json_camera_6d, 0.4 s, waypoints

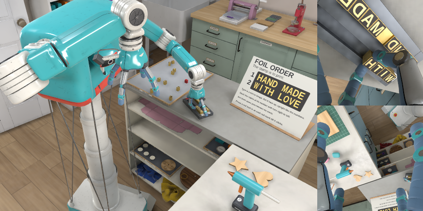R -73 -52 836, -1 79 61, 37 -56 74, 126, tips 0 -73 123, 72 0 123, 0 72 123, -72 0 123. L 203 4 1569, 8 77 64, 89 -34 30, 15, tips 0 14 123, 89 0 114, 0 -14 124, -89 0 114. Base. Camera 990, 1 -79 -61
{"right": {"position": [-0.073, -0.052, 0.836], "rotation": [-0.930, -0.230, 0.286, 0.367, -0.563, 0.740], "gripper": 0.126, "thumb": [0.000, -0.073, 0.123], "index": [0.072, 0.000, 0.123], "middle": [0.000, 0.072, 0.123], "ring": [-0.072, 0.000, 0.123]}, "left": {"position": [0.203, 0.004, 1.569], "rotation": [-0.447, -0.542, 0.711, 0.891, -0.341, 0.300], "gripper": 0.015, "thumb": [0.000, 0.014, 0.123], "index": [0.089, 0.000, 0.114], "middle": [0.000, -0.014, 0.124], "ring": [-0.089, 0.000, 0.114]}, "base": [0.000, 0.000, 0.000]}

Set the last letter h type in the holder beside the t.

{"right": {"position": [-0.073, -0.052, 0.836], "rotation": [-0.930, -0.230, 0.287, 0.367, -0.563, 0.740], "gripper": 0.126, "thumb": [0.000, -0.073, 0.123], "index": [0.072, 0.000, 0.123], "middle": [0.000, 0.072, 0.123], "ring": [-0.072, 0.000, 0.123]}, "left": {"position": [0.203, 0.004, 1.569], "rotation": [-0.447, -0.542, 0.712, 0.891, -0.341, 0.300], "gripper": 0.019, "thumb": [0.000, 0.017, 0.123], "index": [0.089, 0.000, 0.114], "middle": [0.000, -0.016, 0.124], "ring": [-0.090, 0.000, 0.114]}, "base": [0.000, 0.000, 0.000]}
